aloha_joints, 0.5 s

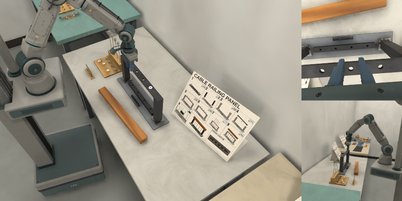R joints -20 33 -38 104 24 52 -42, 554 -69 265, 0 -1 -100, -23 97 -1, 27. Torso joints 603. Base. Camera 350 -1079 1220, 19 60 -77, 95 -31 0
[-0.358, 0.573, -0.657, 1.808, 0.428, 0.904, -0.725, 0.24, 0.603, 0.000, 0.000, 0.000]

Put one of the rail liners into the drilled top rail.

[-0.598, 0.563, -0.594, 2.034, 0.481, 0.683, -0.540, 0.27, 0.603, 0.000, 0.000, -0.001]
